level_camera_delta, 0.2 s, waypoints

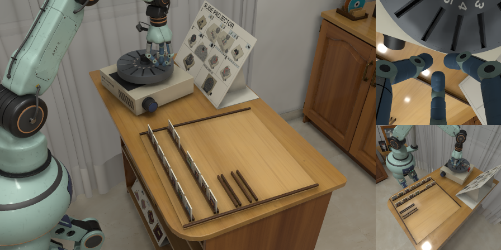R -98 741 1339, 2 100 -3, 89 0 46, 16, tips 0 -16 147, 14 8 146, -14 8 147. Base. Camera 918, 0 61 79, 100 0 0

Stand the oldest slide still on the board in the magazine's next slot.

R502510448499484501499t500500500i500500500m500500500
